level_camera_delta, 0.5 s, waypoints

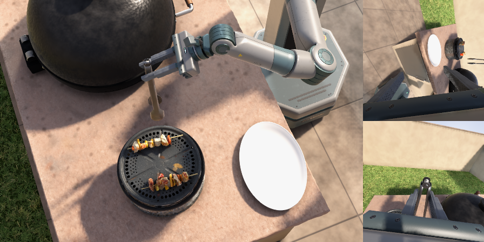R -185 1489 714, -89 43 -16, -18 0 98, 33. L 717 1768 671, -70 71 -11, -70 -71 -11, 128. Camera 2080, -5 94 35, 100 5 0

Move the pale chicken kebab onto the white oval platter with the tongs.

R494501411500499501498 L500500500
